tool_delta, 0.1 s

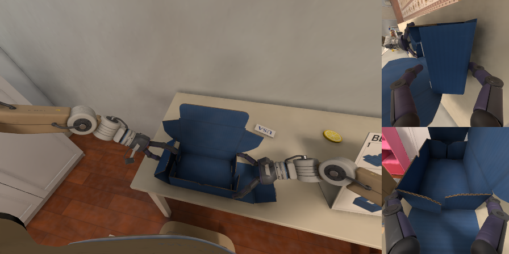R 165 538 237, -87 47 17, 19 0 98, 126, tips 0 -90 136, 0 85 139. L -99 502 292, 78 62 -9, -61 78 14, 94, tips 0 55 147, 0 -55 146. Base. Camera 1372, 0 75 66, 100 0 0

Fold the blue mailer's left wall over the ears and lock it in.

R500500500500500500500t500509505i500489505 L500472500508500499501t500500500i500500500 B500500500
